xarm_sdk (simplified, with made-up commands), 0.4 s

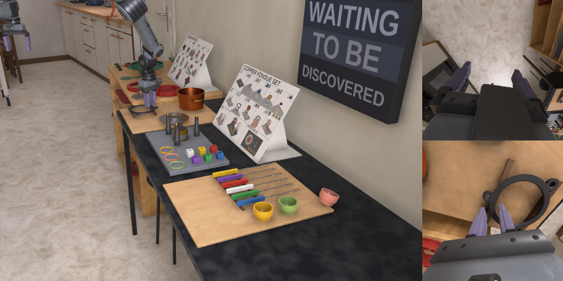R 321 -368 39, 0 0 -100, -99 17 0, 28. L 181 350 261, 0 0 -100, 50 -87 0, 94. Base. Camera -1086 -1457 633, 80 43 -41, 47 -88 1
right.set_servo_cartesian([320.5, -367.8, 38.5, 180.0, 0.0, -99.5])
right.set_gripper_position(257)
left.set_servo_cartesian([180.6, 349.5, 261.0, 180.0, 0.1, 29.9])
left.set_gripper_position(850)
base.move(0.0, 0.0, 0.0)

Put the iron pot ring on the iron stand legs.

right.set_servo_cartesian([320.5, -368.1, 32.9, 180.1, 0.0, -99.5])
right.set_gripper_position(4)
left.set_servo_cartesian([180.7, 349.4, 261.0, 179.9, 0.1, 29.9])
